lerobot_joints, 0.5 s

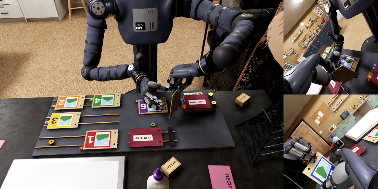R joints 24 18 -52 115 -25 -45 137, 541 65 885, 47 88 -11, 88 -47 1, 96, tips 15 -9 124, 24 101 126, 6 103 125, -10 40 66, -21 39 60. L joints 93 34 -86 69 136 -83 -87, 564 101 947, 6 -23 -97, 49 85 -17, 0, tips 14 -38 124, 23 -50 125, 7 -52 125, -10 -43 56, -22 -41 51. Torso joints 572. Base. Camera 1180 -25 1491, -74 -1 -68, 2 100 -4
{"right_j1.pos": 23.9, "right_j2.pos": 17.9, "right_j3.pos": -52.3, "right_j4.pos": 114.9, "right_j5.pos": -25.1, "right_j6.pos": -45.3, "right_j7.pos": 136.7, "right_grip.pos": 100, "right_thumb_x.pos": 14.9, "right_thumb_y.pos": -9.1, "right_thumb_z.pos": 123.9, "right_index_x.pos": 23.9, "right_index_y.pos": 100.5, "right_index_z.pos": 126.0, "right_middle_x.pos": 6.4, "right_middle_y.pos": 102.6, "right_middle_z.pos": 125.3, "right_ring_x.pos": -9.7, "right_ring_y.pos": 40.0, "right_ring_z.pos": 66.2, "right_little_x.pos": -21.0, "right_little_y.pos": 39.5, "right_little_z.pos": 59.6, "left_j1.pos": 92.7, "left_j2.pos": 33.7, "left_j3.pos": -85.6, "left_j4.pos": 69.4, "left_j5.pos": 135.9, "left_j6.pos": -82.5, "left_j7.pos": -87.0, "left_grip.pos": 0, "left_thumb_x.pos": 13.6, "left_thumb_y.pos": -38.2, "left_thumb_z.pos": 123.5, "left_index_x.pos": 23.0, "left_index_y.pos": -50.3, "left_index_z.pos": 125.5, "left_middle_x.pos": 6.6, "left_middle_y.pos": -51.7, "left_middle_z.pos": 125.3, "left_ring_x.pos": -9.9, "left_ring_y.pos": -43.2, "left_ring_z.pos": 55.8, "left_little_x.pos": -21.7, "left_little_y.pos": -41.3, "left_little_z.pos": 50.8, "t1.pos": 571.7, "forward.pos": 0.0, "left.pos": 0.0, "turn_left.pos": 0.0}

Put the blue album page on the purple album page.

{"right_j1.pos": 21.5, "right_j2.pos": 10.6, "right_j3.pos": -51.5, "right_j4.pos": 110.7, "right_j5.pos": -32.9, "right_j6.pos": -46.4, "right_j7.pos": 138.8, "right_grip.pos": 100, "right_thumb_x.pos": 14.9, "right_thumb_y.pos": -8.8, "right_thumb_z.pos": 123.7, "right_index_x.pos": 24.0, "right_index_y.pos": 102.4, "right_index_z.pos": 125.2, "right_middle_x.pos": 6.4, "right_middle_y.pos": 102.8, "right_middle_z.pos": 124.7, "right_ring_x.pos": -9.7, "right_ring_y.pos": 40.0, "right_ring_z.pos": 65.9, "right_little_x.pos": -20.7, "right_little_y.pos": 39.5, "right_little_z.pos": 59.7, "left_j1.pos": 92.7, "left_j2.pos": 33.7, "left_j3.pos": -85.6, "left_j4.pos": 69.4, "left_j5.pos": 135.8, "left_j6.pos": -82.5, "left_j7.pos": -86.9, "left_grip.pos": 0, "left_thumb_x.pos": 15.6, "left_thumb_y.pos": -53.2, "left_thumb_z.pos": 118.5, "left_index_x.pos": 20.9, "left_index_y.pos": -41.3, "left_index_z.pos": 121.8, "left_middle_x.pos": 5.6, "left_middle_y.pos": -43.7, "left_middle_z.pos": 121.3, "left_ring_x.pos": -10.0, "left_ring_y.pos": -43.4, "left_ring_z.pos": 55.6, "left_little_x.pos": -21.2, "left_little_y.pos": -40.9, "left_little_z.pos": 51.7, "t1.pos": 571.7, "forward.pos": -0.1, "left.pos": 0.0, "turn_left.pos": 0.0}
